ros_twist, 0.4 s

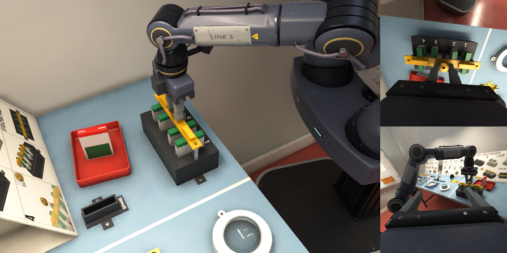R 222 -141 1185, 55 82 -15, 81 -57 -13, 110. L 569 43 991, 0 0 -100, -28 96 0, 24. Camera 653 658 1603, -13 -67 -73, -97 22 -3

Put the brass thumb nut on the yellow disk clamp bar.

right_twist: {linear: {x: 0.000, y: 0.000, z: 0.000}, angular: {x: 0.00, y: 0.00, z: 0.00}}
right_gripper: {position: 0.110}
left_twist: {linear: {x: -0.001, y: -0.001, z: -0.015}, angular: {x: 0.00, y: 0.00, z: 0.00}}
left_gripper: {position: 0.000}
